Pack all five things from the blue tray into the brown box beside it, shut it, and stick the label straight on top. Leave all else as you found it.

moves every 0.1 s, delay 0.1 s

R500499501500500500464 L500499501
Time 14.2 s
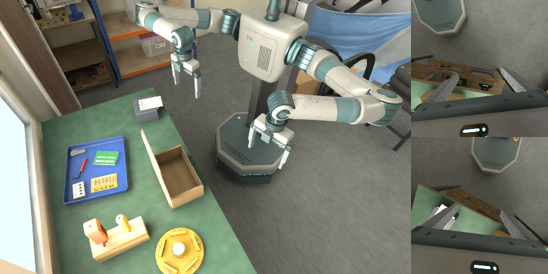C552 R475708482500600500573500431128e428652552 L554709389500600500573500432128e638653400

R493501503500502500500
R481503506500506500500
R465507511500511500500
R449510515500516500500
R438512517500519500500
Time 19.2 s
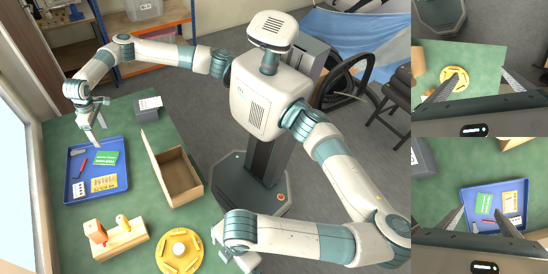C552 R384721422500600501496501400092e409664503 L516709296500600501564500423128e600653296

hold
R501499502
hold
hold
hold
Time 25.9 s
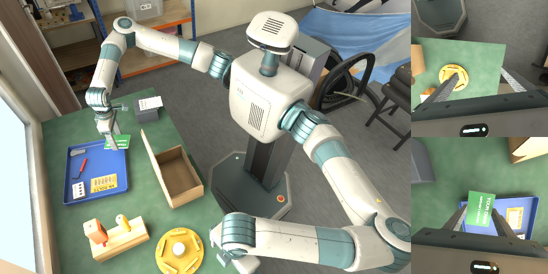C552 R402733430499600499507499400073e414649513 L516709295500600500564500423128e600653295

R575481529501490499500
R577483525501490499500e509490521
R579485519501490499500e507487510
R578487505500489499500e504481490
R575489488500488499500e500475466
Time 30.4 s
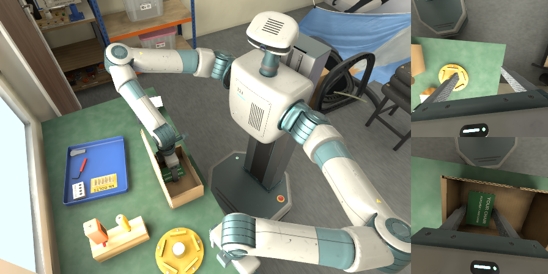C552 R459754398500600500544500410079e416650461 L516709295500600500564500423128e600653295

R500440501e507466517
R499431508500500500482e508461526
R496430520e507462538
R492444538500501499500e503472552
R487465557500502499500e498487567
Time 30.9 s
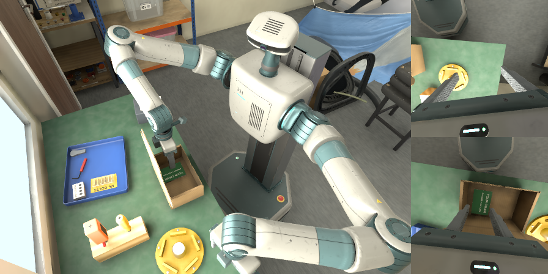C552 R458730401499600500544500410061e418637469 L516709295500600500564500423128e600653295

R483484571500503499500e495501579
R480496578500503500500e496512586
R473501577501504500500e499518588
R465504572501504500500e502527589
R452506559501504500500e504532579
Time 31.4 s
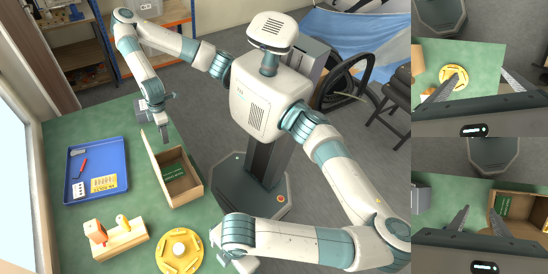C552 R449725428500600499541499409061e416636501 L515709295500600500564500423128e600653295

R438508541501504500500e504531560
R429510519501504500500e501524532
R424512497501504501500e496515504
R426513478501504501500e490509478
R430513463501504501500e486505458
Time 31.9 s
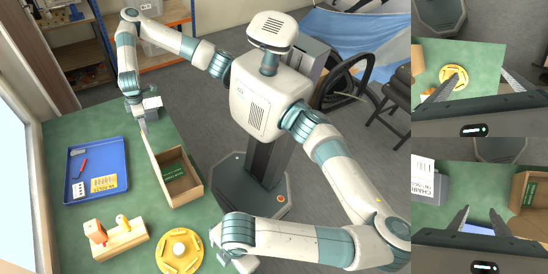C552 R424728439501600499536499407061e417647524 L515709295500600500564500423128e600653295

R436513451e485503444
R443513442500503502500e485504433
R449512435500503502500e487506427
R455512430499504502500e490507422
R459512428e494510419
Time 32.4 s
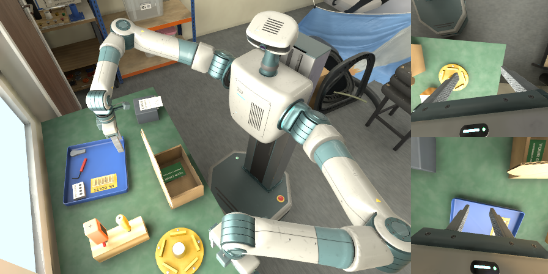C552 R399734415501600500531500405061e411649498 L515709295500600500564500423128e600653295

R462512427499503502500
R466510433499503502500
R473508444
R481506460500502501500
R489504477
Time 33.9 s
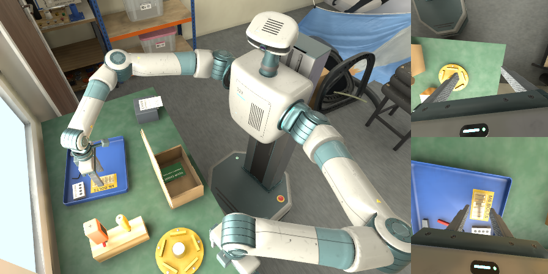C552 R385749387500600500527500404061e412661466 L515709295500600500564500423128e600653295

R501519501
hold
hold
R500500501500500500478
hold
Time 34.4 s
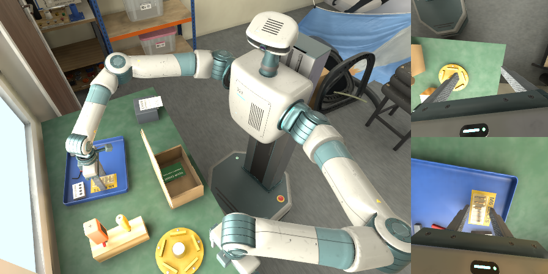C552 R385754387500600499527499404061e411663465 L516709295500600500564500423128e600653295

hold
hold
R501499501
R501499501500500500496
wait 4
R500485501
R502470504
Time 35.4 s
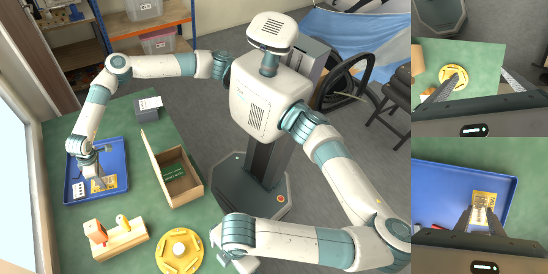C552 R385754387500600500527500404043e411663465 L516709295500600500564500423128e600653295

R508457516
R517453532500499500500
R525461550500498500500
R532471562500497500500e499476565
R536480570500497499500e501482571
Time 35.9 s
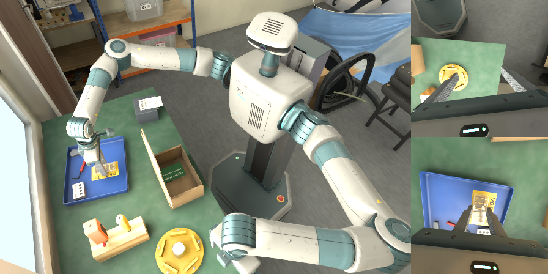C552 R391738399499600499528500404043e411652482 L516709295500600500564500423128e600653295

R539484572500497499500e504488573
R542485571501497499500e507492571
R546486568501497499500e510496568
R552486563501496499500e513496562
R558486557501496499500e514498556
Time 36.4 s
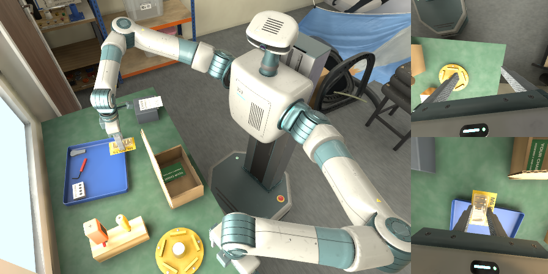C552 R407732427499600499533499405043e413648511 L515709295500600500564500423128e600653295

R566485547501496499500e513497544
R572486537501497499500e511494530
R576487519501496499500e506488508
R576488502501496499500e501482484
R569490477501496499500e496474453
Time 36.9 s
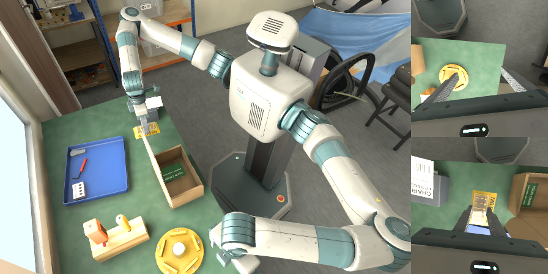C552 R435726440498600499538500407043e417644522 L515709295500600500564500423128e600653295

R558492456501496499500e494470430
R544494438500496498500e496472415
R533497427500496498500e498479409
R525499422499496499500e502487409
R520505423e505495412
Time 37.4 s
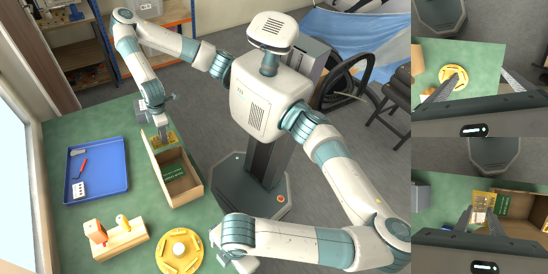C552 R452724417499600501543501409043e417634491 L515709295500600500564500423128e600653295

R515523435499497500500e502509424
R511544452e498524438
R507561472e493535454
R503567487e491539468
R502558496e492535479
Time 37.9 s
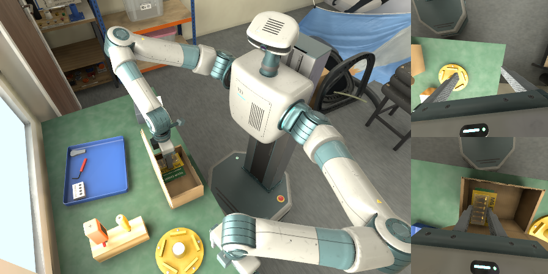C552 R457741399499600500545501411043e417641467 L516709295500600500564500423128e600653295

R501545500e493529487
R501527501e496518492
hold
hold
hold
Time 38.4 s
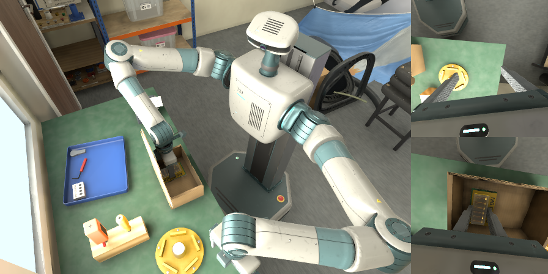C552 R457752399499600500545500411043e415648463 L516709295500600500564500423128e600653295

hold
hold
R501499501500500500510
R501499501500500500506
hold
hold
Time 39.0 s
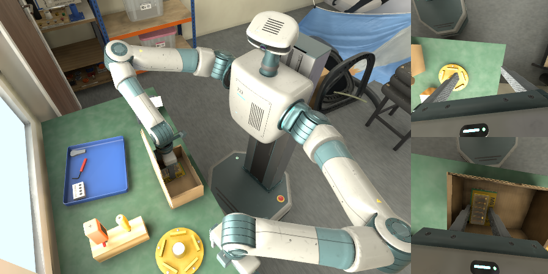C552 R457752399499600500545500411049e415648463 L516709295500600500564500423128e600653295

R500492501
R500478501
R500458501
R500439502e508466518
R499432511e508463529
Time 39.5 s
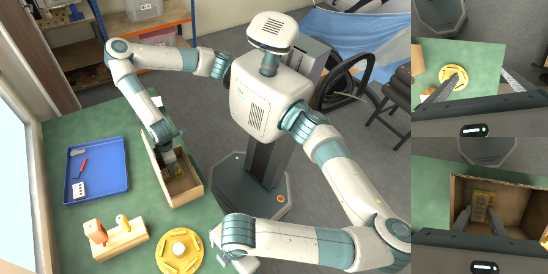C552 R457745398499600500545500411049e416642466 L515709295500600500564500423128e600653295

R495437528e506467543
R491453549e500480561
R487473566e497492574
R483489576500501499500e496506584
R479498580500503500500e498515590
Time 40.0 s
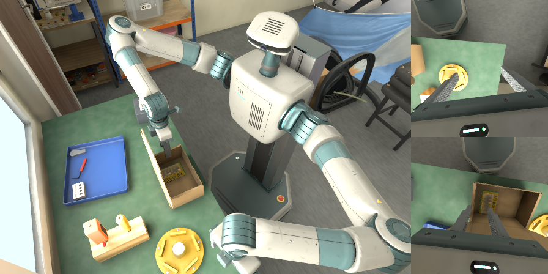C552 R453725413499600499545499411049e417634491 L516709295500600500564500423128e600653295

R469503575500508500514e502523590
R456505566501513500500e505529584
R443509548501521500500e506528566
R431511526501527500500
R424512503501532500500
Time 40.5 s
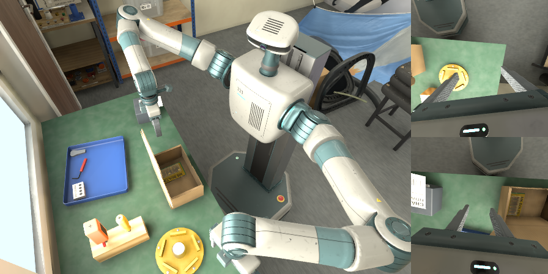C552 R437726439500600498530498405063e418644522 L516709295500600500564500423128e600653295

R423512484501535500500
R425512469501537501500e488502463
R429512458501538501500e487497448
R434511449501538502500
R438511443500537502500
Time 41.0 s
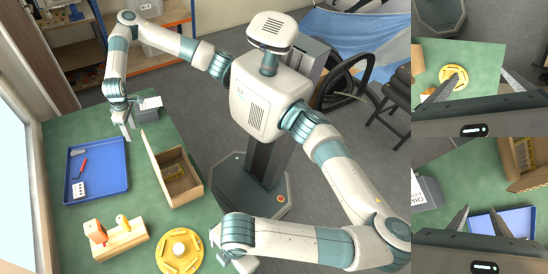C552 R408731430501600500482500402063e414646510 L515709295500600500564500423128e600653295

R442511439500537502500
R445511435500536502500e493508421
R447510433500536502500e497511416
R448510432499536502500e501516412
R452509435499534502500
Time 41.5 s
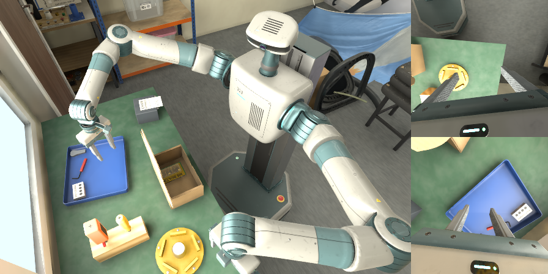C552 R386735405501600501437501423063e412649480 L515709295500600500564500423128e600653295

R456509441499531502500
R460508446499528502500
R465507453499525502500
R471506460499521502500
R480504472500515502500
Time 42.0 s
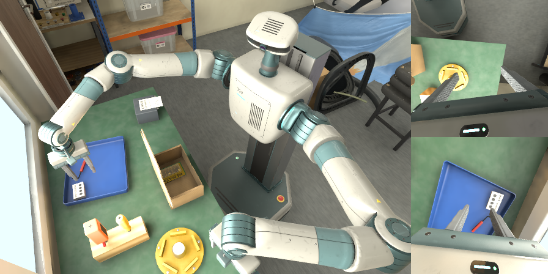C552 R370738384501600501413501451063e415657455 L515709295500600500564500423128e600653295

hold
hold
hold
hold
R501500501
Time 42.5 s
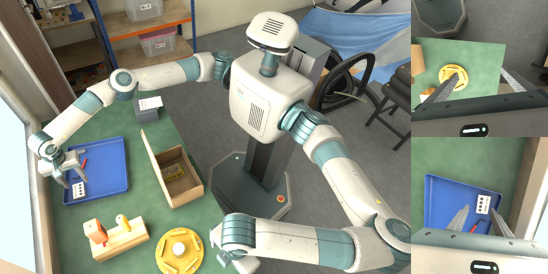C552 R365739377500600501407500463063e420664442 L516709295500600500564500423128e600653295

hold
hold
R502500502
hold
R502499502
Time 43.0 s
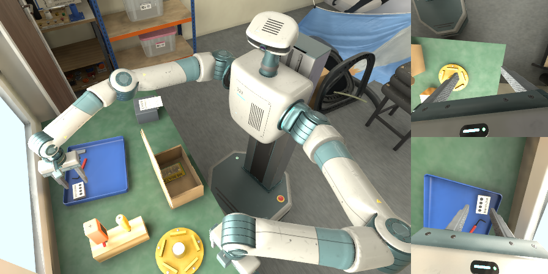C552 R365739376499600501407500463063e420664442 L516709295500600500564500423128e600653295

hold
hold
R497508500499500499500
R492517499
R492528499499500499500
R494532499
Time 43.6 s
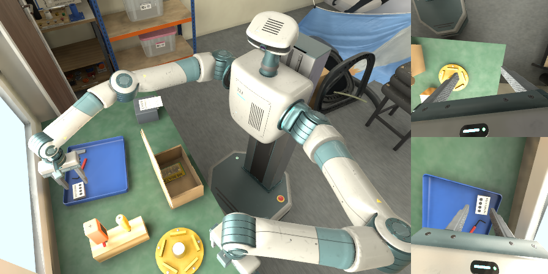C552 R364741376500600500407500463063e421666440 L516709295500600500564500423128e600653295

R498532500
R500528502
R501519502
hold
hold
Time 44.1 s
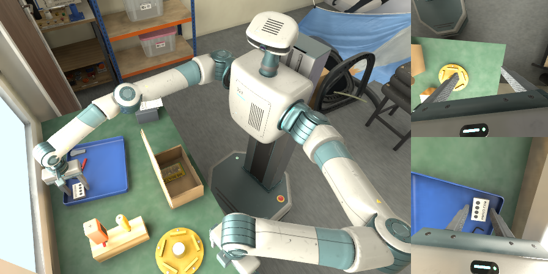C552 R362753375500600500407500463063e423677435 L516709295500600500564500423128e600653295

R502500503499500500480
R502499503
hold
R502499503500500500497
R502499502
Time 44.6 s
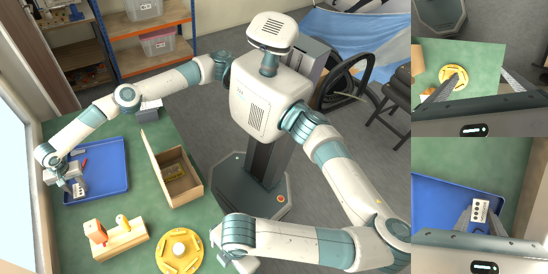C552 R362754375500600499407500463044e422677436 L516709295500600500564500423128e600653295

hold
hold
hold
hold
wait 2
R503498504
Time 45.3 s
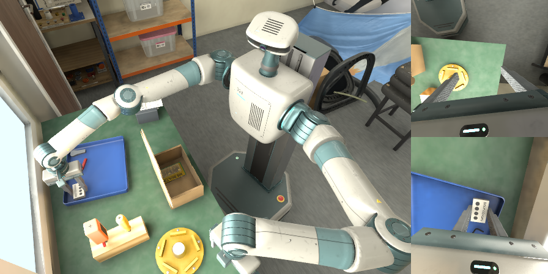C552 R362754375501600500407500463044e423677435 L516709295500600500564500423128e600653295

hold
hold
hold
hold
R502485502
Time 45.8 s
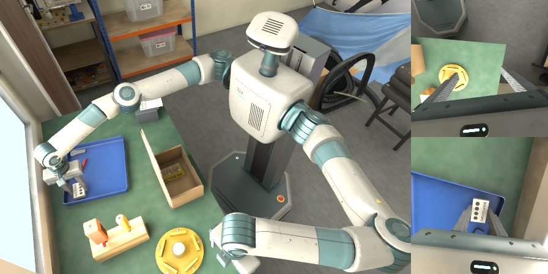C552 R362754376500600500407500463044e422676437 L516709295500600500564500423128e600653295

R503471504500499500500
R508464509500496500500
R514466517500492500500
R519471523500489500500
R523475527499487500500e485463548
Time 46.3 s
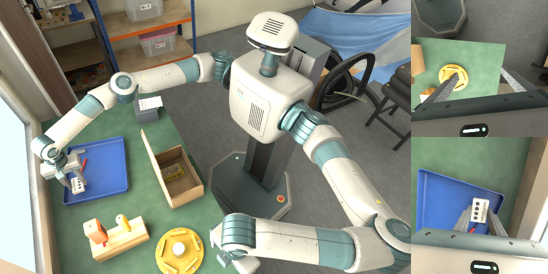C552 R365744378500600500409500458044e419668442 L516709295500600500564500423128e600653295

R529481534499483499500
R535486540500479499500
R542489548500474499500
R548489555500471499500
R552489560500468499500e496479574
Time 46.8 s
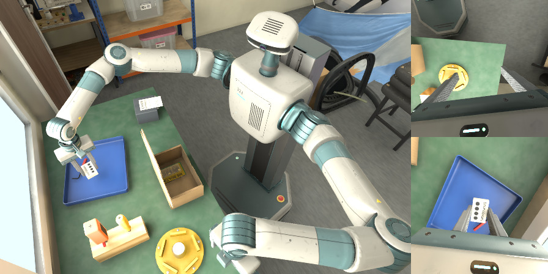C552 R377737393500600500424500435044e413653466 L516709295500600500564500423128e600653295

R555488562500466499500
R557488562500466499500
R557489561501465499500
R559489558501465499500e507497563
R562488555501465499500e510496557
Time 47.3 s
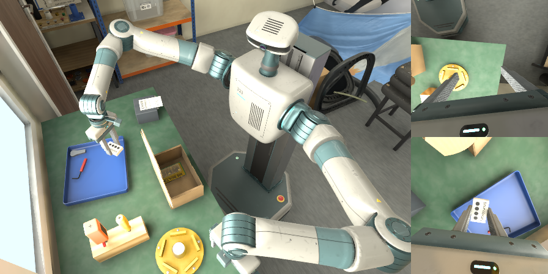C552 R398733417499600499461499408044e412646497 L516709295500600500564500423128e600653295

R566488550501464498500e511497550
R570487545501464499500e511498542
R573487536501464499500e509497530
R577487526501465499500e506495516
R576488508501467499500e502487491
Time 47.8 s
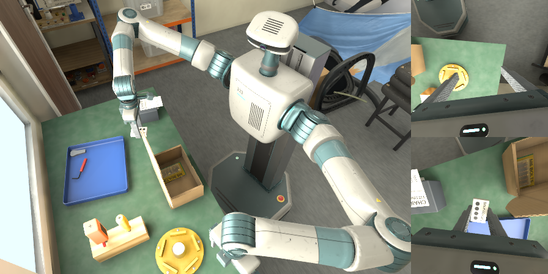C552 R425728436499600499509499400044e416645519 L515709295500600500564500423128e600653295

R573489488501470499500e499478464
R562490464501476499500
R548493444501484499500
R535496430501491498500e498481410
R524498422e502486409
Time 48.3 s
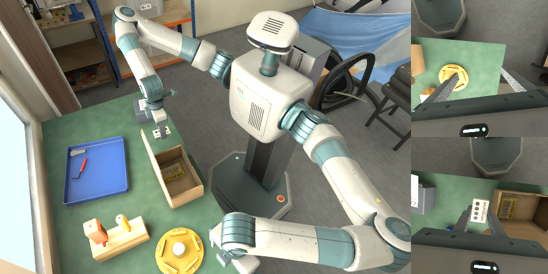C552 R450724427499600501543501410044e416637505 L516709295500600500564500423128e600653295

R518509426e504496415
R513525434
R509544452
R505558472498500500500
R502558488e492534473
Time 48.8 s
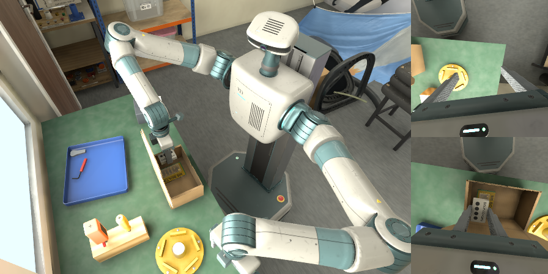C552 R457735400501600502545501411044e417639469 L516709295500600500564500423128e600653295

R501550497e493529483
R500533500
R501518501
hold
hold
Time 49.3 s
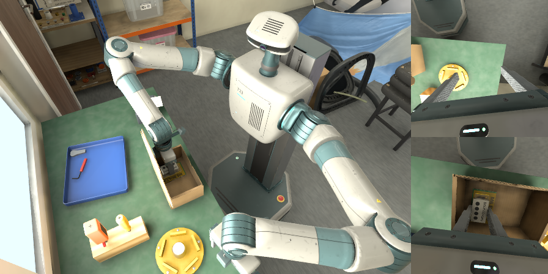C552 R457749399501600500545500411044e416646465 L516709295500600500564500423128e600653295

R500500501
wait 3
R499499500
R498500500
hold
hold
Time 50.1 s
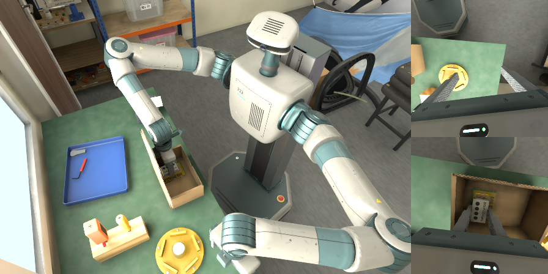C552 R457749399501600500545500411044e415646465 L516709295500600500564500423128e600653295

R500499501
hold
hold
R500499501500500500507
hold
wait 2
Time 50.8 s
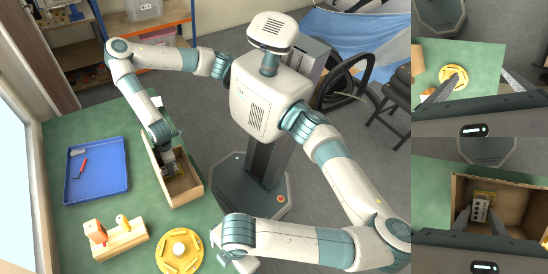C552 R456749399501600500545500411051e415646465 L516709295500600500564500423128e600653295

R500494501
R500481501
R500463501
R501443503e509468515
R500436512500502500477
R498443533500506500500
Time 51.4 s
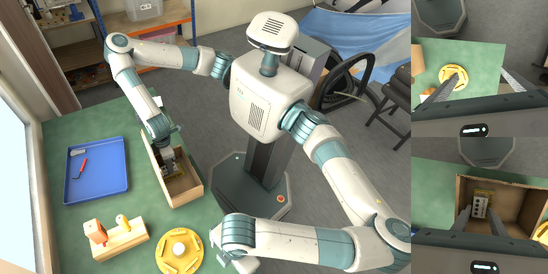C552 R456737399501600500545500411051e417638470 L515709295500600500564500423128e600653295

R495460555500510500500
R492479572500514500500e499491575
R488492578501518500500e498501582
R480499578501523500500e501510586
R468503569501529500500e503519584
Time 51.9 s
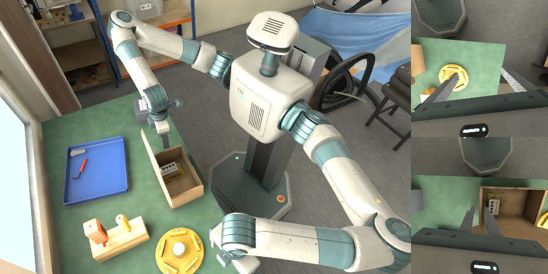C552 R453724422500600499529499404028e417634499 L515709295500600500564500423128e600653295

R454507552501535500500e503523571
R441509531501539500500e502522548
R431511508501541500500e499516521
R426511491501542500500e495511498
R424511479501542500500e492506480
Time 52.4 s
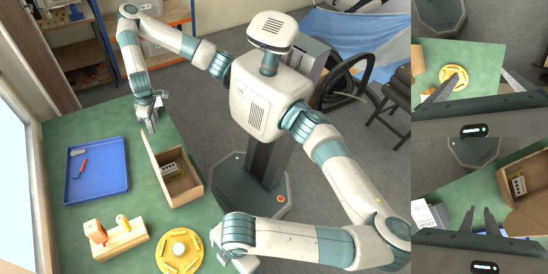C552 R435727437501600499486500401028e418641518 L515709295500600500564500423128e600653295

R423511472501541501500
R423511469500541501500e487514465
R422511469500540502500e486518461
R422511469500540502500e487518457
R422511468500540502500e489514450
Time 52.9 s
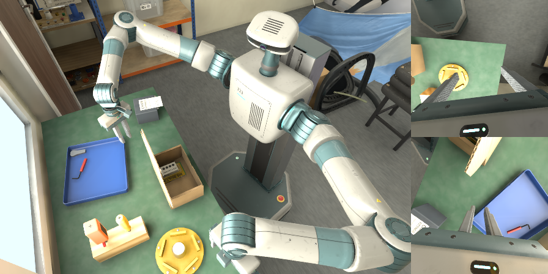C552 R405731426502600500434501425028e414645509 L515709295500600500564500423128e600653295

R423512468500541502500e491514445
R424512467500541502500e493516440
R424511468500540502500e494521433
R429510470500537502500e498523433
R441509475500531502500
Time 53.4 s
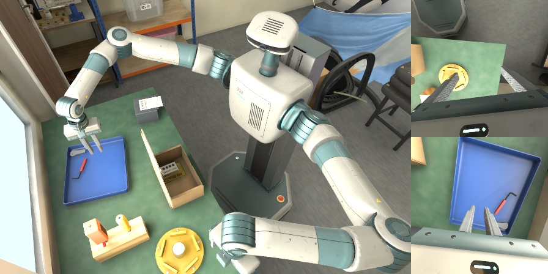C552 R371736412502600500403502476028e410653483 L515709295500600500564500423128e600653295

R456507481499523502500
R474504488499514502500
hold
hold
hold
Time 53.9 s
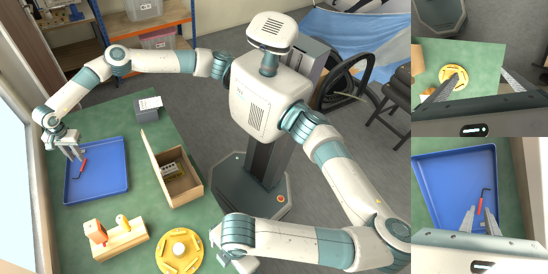C552 R357738405501600499400501502028e411658471 L515709295500600500564500423128e600653295

hold
hold
R501499501
R501503501
R501512501501501500500
R501523501
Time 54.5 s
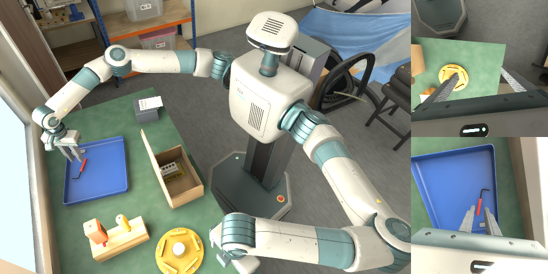C552 R357739405500600499400500502028e411658471 L516709295500600500564500423128e600653295

R501532500
R501535500500501501500
R501533500
R502527501
R501516502500500500500
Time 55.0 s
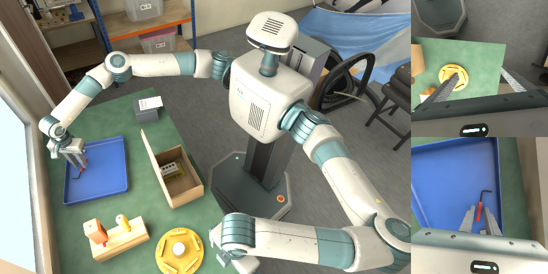C552 R357752405500600500400500504028e410665469 L515709295500600500564500423128e600653295

hold
hold
R501499501500500500480
hold
hold
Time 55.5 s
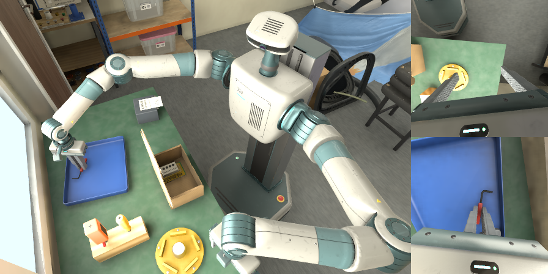C552 R357754405500600500400500504011e410666469 L515709295500600500564500423128e600653295

hold
hold
R501499500500500500496
R501499500500500500504
hold
R501499501
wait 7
R502484501
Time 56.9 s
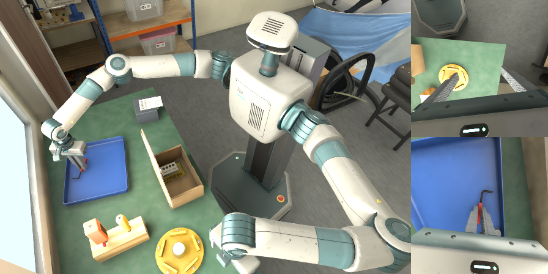C552 R357754405500600500400500504011e410666469 L515709295500600500564500423128e600653295

R505468503500498500500
R520456509500491500500
R538454517500481500500e502462539
R557463525500472500500e502463554
R570473530500465499500e504469560
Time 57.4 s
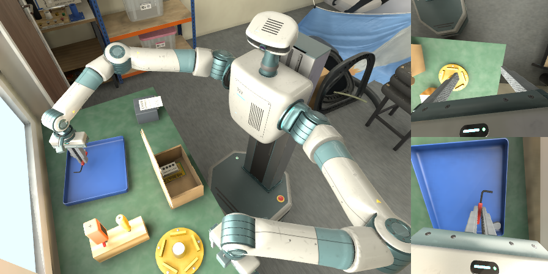C552 R366740409499600500401499487011e410654480 L515709295500600500564500423128e600653295

R577481533500462499500e505477560
R580485534500460498500e507483556
R581486534500459498500e508488552
R581486535501459498500e509490547
R581486534501459499500
